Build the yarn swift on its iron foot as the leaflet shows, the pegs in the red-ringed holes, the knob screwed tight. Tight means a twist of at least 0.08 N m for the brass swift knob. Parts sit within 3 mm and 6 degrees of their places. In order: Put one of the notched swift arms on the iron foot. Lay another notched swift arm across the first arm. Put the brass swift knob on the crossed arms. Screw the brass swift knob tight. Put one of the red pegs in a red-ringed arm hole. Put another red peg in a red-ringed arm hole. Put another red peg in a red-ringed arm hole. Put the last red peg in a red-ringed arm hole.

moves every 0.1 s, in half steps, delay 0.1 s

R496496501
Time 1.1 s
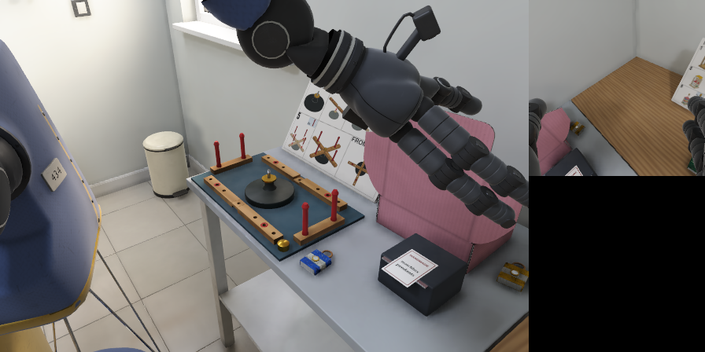C530 R561549347587549493483517403152t500408677i515590678m485590678e438480260

B495500500
B482500500
B467500500
R487490500 B460500500
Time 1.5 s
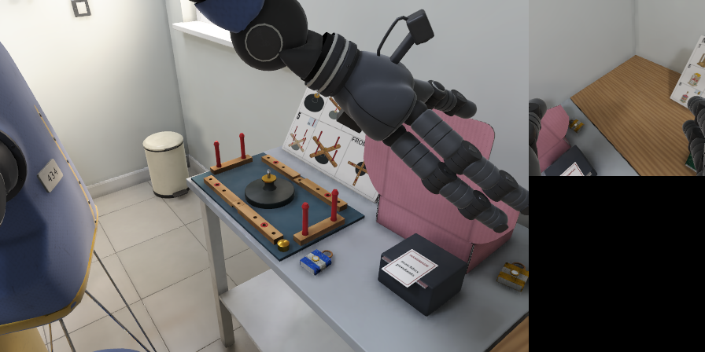C530 R555549345586550493482517403152t500408677i515590678m485590678e430480258

B462500500
B475500500
hold
hold
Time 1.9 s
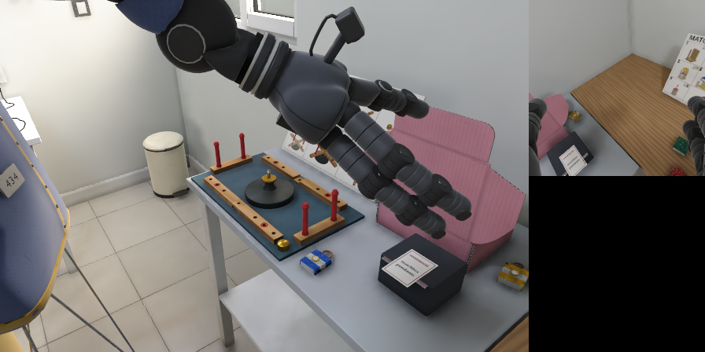C530 R542548342587549494483518403152t500408677i515590678m485590678e421480256

hold
hold
hold
hold
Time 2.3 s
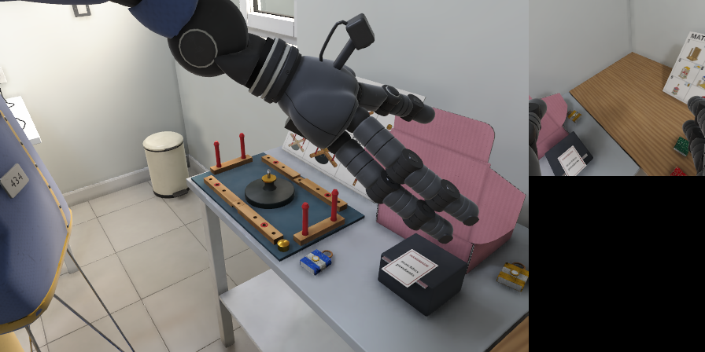C530 R544549342587550493483517403152t500408677i515590678m485590678e421480256

hold
hold
Rt500507500i500493500m500493500
Rt500512500i500488500m500488500
